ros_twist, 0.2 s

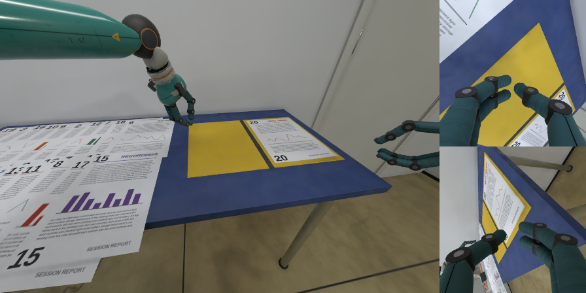R 492 -409 836, 61 58 -54, -39 -38 -84, 17, tips 0 -18 146, 12 16 146, -12 17 147. L 647 103 842, 36 -24 -90, 77 -48 43, 3, tips 0 10 145, 12 -10 147, -12 -10 147. Base. Head 0 35. Camera 196 0 1044, 82 0 -57, 0 -100 0

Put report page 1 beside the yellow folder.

right_twist: {linear: {x: 0.000, y: 0.000, z: 0.000}, angular: {x: 0.00, y: 0.00, z: 0.00}}
right_gripper: {position: 0.018}
right_thumb: {thumb_x: 0.000, thumb_y: 0.000, thumb_z: 0.000}
right_index: {index_x: 0.000, index_y: 0.000, index_z: 0.000}
right_middle: {middle_x: 0.000, middle_y: 0.000, middle_z: 0.000}
left_twist: {linear: {x: 0.000, y: 0.000, z: 0.000}, angular: {x: 0.00, y: 0.00, z: 0.00}}
left_gripper: {position: 0.003}
left_thumb: {thumb_x: 0.000, thumb_y: 0.000, thumb_z: 0.000}
left_index: {index_x: 0.000, index_y: 0.000, index_z: 0.000}
left_middle: {middle_x: 0.000, middle_y: 0.000, middle_z: 0.000}
cmd_vel: {linear: {x: -0.044, y: 0.070}, angular: {z: -0.03}}
head: {pan: 0.00, tilt: 0.00}
